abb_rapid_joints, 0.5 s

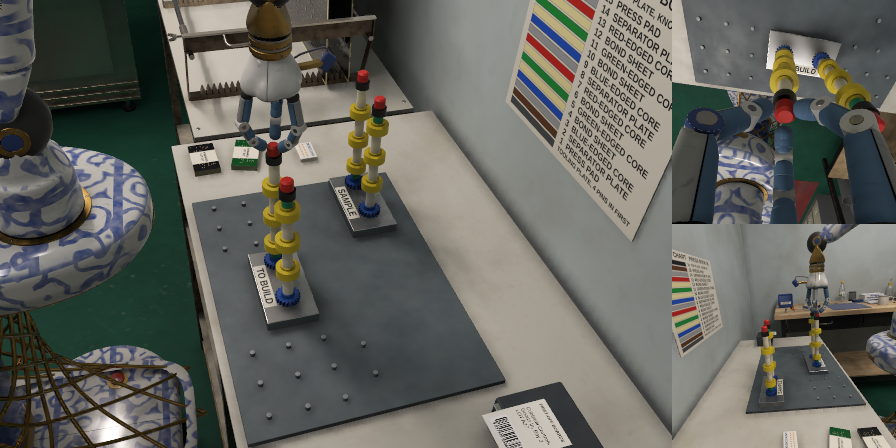R joints -9 6 -16 112 2 61 99, 433 -39 305, 0 0 -100, -28 -96 0, 21, tips 0 -19 147, 16 9 146, -16 9 147. Torso joints 508. Base. Camera 313 -898 913, 19 72 -67, 97 -22 4
MoveAbsJ [-8.9,6.4,-16.0,112.4,2.0,61.2,98.5], vmax, fine, tool0;
g_MoveTo 21.3;
Set_thumb [0.0,-19.5,146.7];
Set_index [15.7,9.2,146.3];
Set_middle [-15.9,9.0,146.5];
Set_torso [508.2];
Set_base [0.0,0.0,0.0];

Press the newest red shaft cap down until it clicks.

MoveAbsJ [-8.8,7.2,-16.0,113.5,2.2,59.4,98.2], vmax, fine, tool0;
g_MoveTo 27.7;
Set_thumb [0.0,-21.9,147.1];
Set_index [18.9,11.5,146.2];
Set_middle [-19.5,11.4,146.4];
Set_base [-0.1,0.0,0.0];
